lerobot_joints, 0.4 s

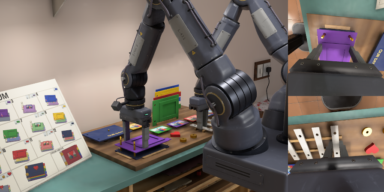R joints -27 43 -10 117 -26 29 43, 380 -87 41, 0 0 -100, -1 100 0, 19. L joints -10 33 -21 116 -16 31 -84, 404 248 58, 0 -1 -100, 100 0 0, 83. Torso joints 580. Base. Camera -524 1078 519, 71 -67 -24, -69 -73 -2
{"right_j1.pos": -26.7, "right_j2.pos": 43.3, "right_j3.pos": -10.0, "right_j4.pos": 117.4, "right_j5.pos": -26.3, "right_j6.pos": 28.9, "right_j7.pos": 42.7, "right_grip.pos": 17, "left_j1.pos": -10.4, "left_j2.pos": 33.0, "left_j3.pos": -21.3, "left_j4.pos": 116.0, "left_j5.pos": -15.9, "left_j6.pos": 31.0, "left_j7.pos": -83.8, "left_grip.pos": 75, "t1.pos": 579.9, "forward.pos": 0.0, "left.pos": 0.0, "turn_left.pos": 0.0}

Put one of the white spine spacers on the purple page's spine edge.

{"right_j1.pos": -26.7, "right_j2.pos": 43.3, "right_j3.pos": -10.0, "right_j4.pos": 117.4, "right_j5.pos": -26.2, "right_j6.pos": 28.9, "right_j7.pos": 42.7, "right_grip.pos": 0, "left_j1.pos": -9.8, "left_j2.pos": 34.5, "left_j3.pos": -21.1, "left_j4.pos": 116.0, "left_j5.pos": -15.9, "left_j6.pos": 29.4, "left_j7.pos": -83.8, "left_grip.pos": 67, "t1.pos": 579.9, "forward.pos": 0.1, "left.pos": 0.0, "turn_left.pos": 0.0}
